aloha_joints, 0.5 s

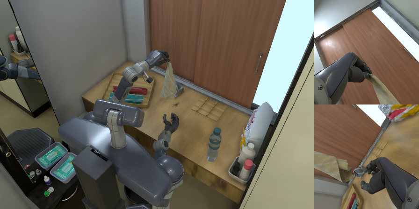R joints -70 11 33 96 -47 -29 139, 532 97 962, 59 81 -1, 79 -58 -21, 31, tips 16 26 123, 21 71 125, 4 73 125, -13 75 121, -28 77 109. L joints 28 66 -26 104 30 -60 14, 616 171 1300, 83 -22 -50, -49 13 -86, 0, tips 10 -46 123, 22 -46 124, 3 -53 128, -13 -47 122, -27 -49 110. Torso joints 554. Base. Camera -418 -543 2235, 55 42 -72, 60 -80 -1
[0.496, 1.149, -0.452, 1.812, 0.529, -1.051, 0.244, 0.00, 0.010, -0.046, 0.123, 0.022, -0.046, 0.124, 0.003, -0.053, 0.128, -0.013, -0.047, 0.122, -0.027, -0.049, 0.110, -1.218, 0.193, 0.571, 1.671, -0.817, -0.506, 2.421, 0.33, 0.016, 0.026, 0.123, 0.021, 0.071, 0.125, 0.004, 0.073, 0.125, -0.013, 0.075, 0.121, -0.028, 0.077, 0.109, 0.554, 0.000, 0.000, 0.000]

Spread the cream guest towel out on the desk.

[0.479, 1.159, -0.453, 1.834, 0.504, -1.082, 0.273, 0.00, 0.018, -0.069, 0.112, 0.019, -0.034, 0.119, 0.005, -0.041, 0.121, -0.013, -0.047, 0.122, -0.027, -0.050, 0.110, -1.063, 0.207, 0.515, 1.642, -0.277, -0.428, 2.173, 0.42, 0.015, 0.019, 0.124, 0.021, 0.074, 0.125, 0.004, 0.075, 0.125, -0.013, 0.075, 0.121, -0.027, 0.077, 0.109, 0.554, 0.000, 0.000, -0.001]
